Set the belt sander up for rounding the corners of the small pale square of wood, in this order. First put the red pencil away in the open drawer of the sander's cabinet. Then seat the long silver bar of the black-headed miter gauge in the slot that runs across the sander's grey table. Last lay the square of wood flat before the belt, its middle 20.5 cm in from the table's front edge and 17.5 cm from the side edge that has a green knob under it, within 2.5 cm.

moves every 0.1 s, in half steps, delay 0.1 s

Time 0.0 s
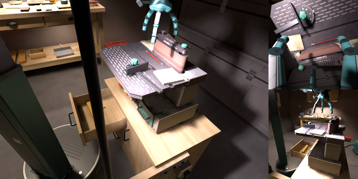C539 R528558418500600500531500595148t500416653i573542653m427542653e468502423

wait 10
R500498496501494502500t500501500i499499500m501499500
R500494491503486505500t500506502i492495503m508495503
R499492485504476509500t500502500i499499500m501499500
R498490481505468511500t500503501i496498501m504498501
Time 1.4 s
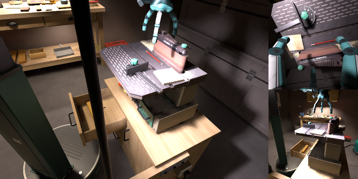C539 R528557416496600501523499597142t500420654i568539654m432539654e469502422

R493492481507464510500t500509502i488493503m512493503
R488494484506464508500t500500499i500500499m500500499
R481502489506464508500t500505500i494497501m506497501
R478510495505462506500t500495498i507504497m493504497
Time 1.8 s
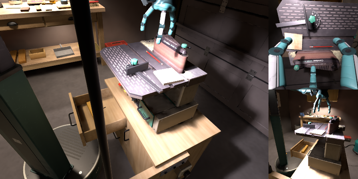C539 R526556413489599504497496600133t500423654i564537655m436537655e467509419

R477522502504462505500
R481532507501462502500
R488540512500462500500
R494544516502462499500
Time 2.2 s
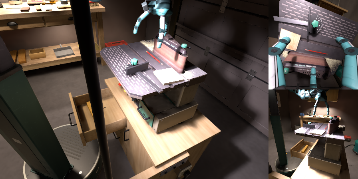C539 R522562414486599502471494595143t500420653i569540653m431540653e461521420

R499546521503462496500
R502546523502462495500
R502544528501462493500
R502538528501462493500
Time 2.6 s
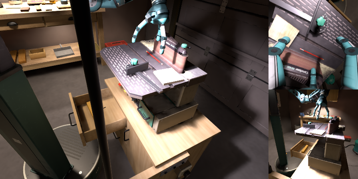C539 R522572419489599500443494582144t500419652i569540653m431540653e456529421

R501536530502462490500
R503534530502462490500
R504534531504464489500
R508534531504466489500
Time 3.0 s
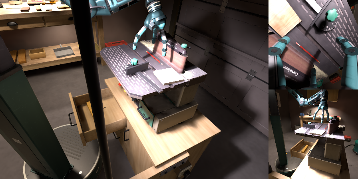C539 R523579425496600499423497564144t500419652i569540653m431540653e450536423

R512542530503472492500
R516546528501480493500
R514546520
R511540515
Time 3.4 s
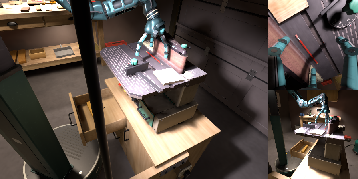C539 R525587430500600500416500554144t500419652i569540653m431540653e447539424

R508524507
hold
hold
hold
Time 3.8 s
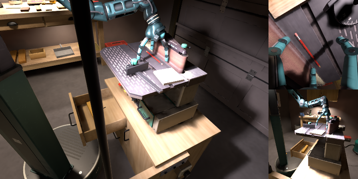C539 R527590431500600500416500555144t500419652i569540653m431540653e448538424

hold
R499508498500498500500t500505500i498499500m502499500
R497516499t500510500i493496500m507496500
R496520500t500512500i490494500m510494500
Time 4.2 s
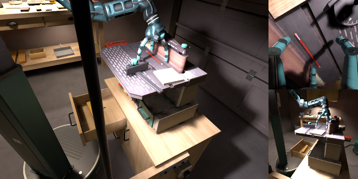C539 R526592431500600500416500554135t500425653i566538653m434538653e448539424

R496516502t500509500i490494500m510494500
Rt500506500i490494500m510494500
R497502499t500504500i490494500m510494500
R496500500t500505500i490494500m510494500
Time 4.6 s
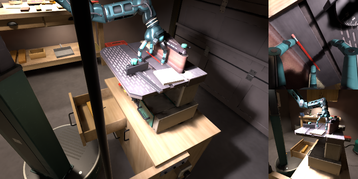C539 R526594431500600500416500554108t500435653i553531653m447531653e447539424

R495500498t500506500i490494500m510494500
R496500500t500508500i490494500m510494500
R496500500t500509500i490494497m510494497
R494500501t500509500i490494492m510494492
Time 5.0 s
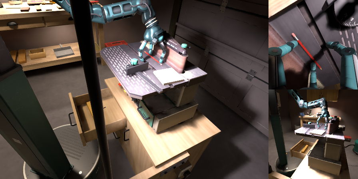C539 R525594431500600500416500554079t500446653i538522651m461522651e446540424

Rt500508500i490494488m510494488
R496500500t500510498i489494487m511494487
R495500498t500512492i490494492m510494492
R495500498t500512489i491495496m509495496
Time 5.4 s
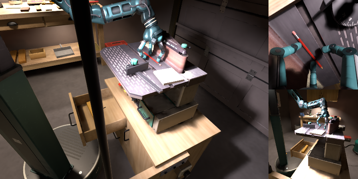C539 R524594431500600500416500554052t500458650i526515638m474515638e445541424

R496500500t500512487
R496500500t500511491
R496500500t500508496
R496500500t500506499
